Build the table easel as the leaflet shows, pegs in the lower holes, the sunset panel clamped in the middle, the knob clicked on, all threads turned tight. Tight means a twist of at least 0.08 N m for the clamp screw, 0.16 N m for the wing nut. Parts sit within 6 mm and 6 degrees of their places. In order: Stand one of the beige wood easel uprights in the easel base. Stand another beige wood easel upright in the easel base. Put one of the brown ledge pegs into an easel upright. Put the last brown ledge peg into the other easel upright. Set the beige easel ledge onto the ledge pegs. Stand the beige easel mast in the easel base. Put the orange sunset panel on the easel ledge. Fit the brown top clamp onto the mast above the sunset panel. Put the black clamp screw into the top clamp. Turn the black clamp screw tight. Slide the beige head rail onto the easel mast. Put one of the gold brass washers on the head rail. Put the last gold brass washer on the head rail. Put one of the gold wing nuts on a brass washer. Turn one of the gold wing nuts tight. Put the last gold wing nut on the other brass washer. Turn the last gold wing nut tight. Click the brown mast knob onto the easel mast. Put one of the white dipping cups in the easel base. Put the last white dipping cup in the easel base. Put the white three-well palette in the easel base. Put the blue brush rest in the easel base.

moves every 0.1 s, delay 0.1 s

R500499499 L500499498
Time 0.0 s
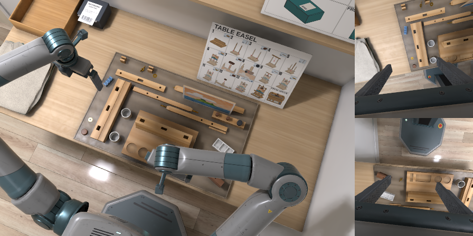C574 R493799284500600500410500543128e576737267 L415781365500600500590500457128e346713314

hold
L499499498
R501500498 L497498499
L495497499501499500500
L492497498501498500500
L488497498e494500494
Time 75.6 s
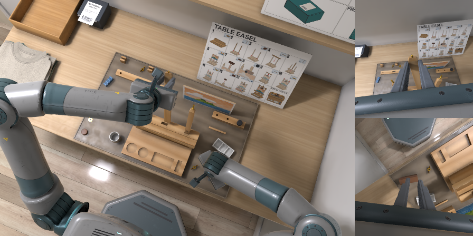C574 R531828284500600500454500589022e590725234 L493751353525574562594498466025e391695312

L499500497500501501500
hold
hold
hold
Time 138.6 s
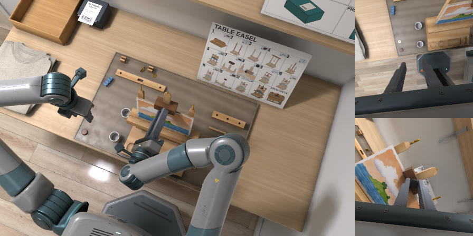C574 R488788338535523591563423495022e538733289 L419776328500600500593500463044e337725318

R500500498524516563500e505511504
R500500498525516564500e505511504
R500500498526517566500e504509503
R500499498526517567500e502504501
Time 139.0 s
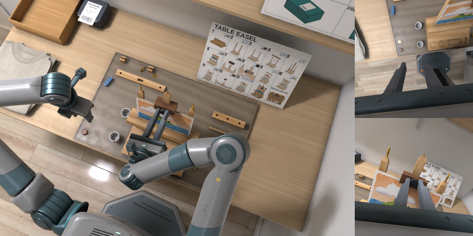C574 R488789338535523591593485468022e539735290 L419776328500600500593500463044e337725318

R500499498521514555500e502503501
R500499499513509535500
hold
hold
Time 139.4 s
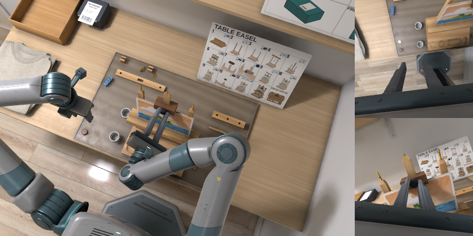C574 R487789338535523591576550458022e539737290 L419776328500600500593500463044e337725318

hold
hold
R501499498500500500512
hold
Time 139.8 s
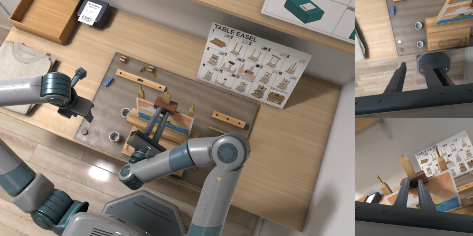C574 R487789338535523591573554458022e539737290 L419776328500600500593500463044e337725318

hold
hold
R500499498499499496500
R500499498494495483500e492482493
R500499499488492468500
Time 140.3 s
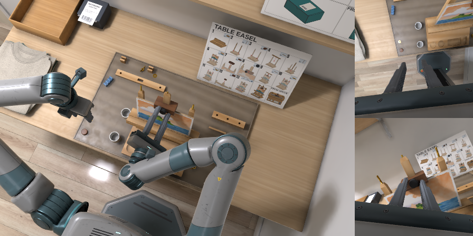C574 R488789338535523591573553458034e539737290 L419776328500600500593500463044e337725318

R500499499483489457500e474451480
R500499498481488452500e465442474
R501499498480487451500e462445471
R501499498481488452500
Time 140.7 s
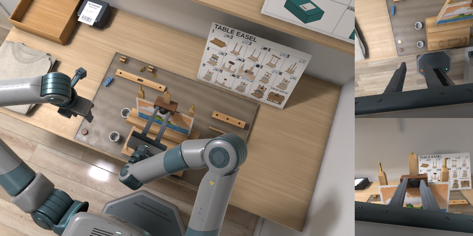C574 R487789338535523591591513462034e532724285 L419776328500600500593500463044e337725318

R502499498484490461500
R502500499488493471500e482479486
R502500499492496482500
R501499499496498490500
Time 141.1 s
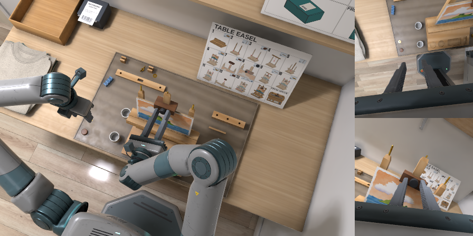C574 R487789338535523591590464475034e522712278 L419776328500600500593500463044e337725318

R500499499498499496500
hold
hold
R501499498500500500465
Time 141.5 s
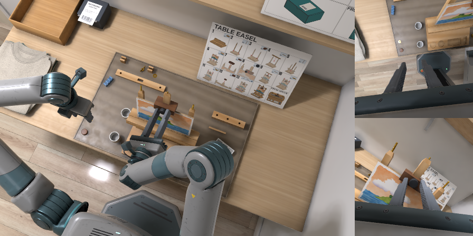C574 R488789338535523591587455478034e521710277 L419776328500600500593500463044e337725318

hold
hold
hold
R500499498502501504500
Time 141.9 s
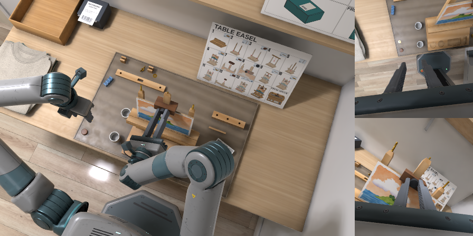C574 R488789338535523591587455478023e521710277 L419776328500600500593500463044e337725318

R500499499508505519500
R500499499514509535500e515515511
R501499499518511545500e516516511
R501499499518511544500
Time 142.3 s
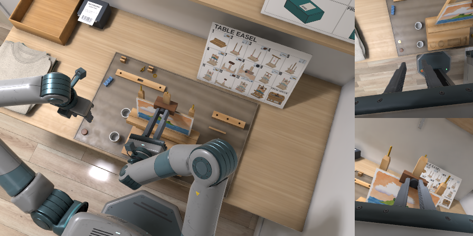C574 R487789338535523591593478470023e523713279 L419776328500600500593500463044e337725318

R501499498512508531500
hold
R500500498502502507500
R500500498
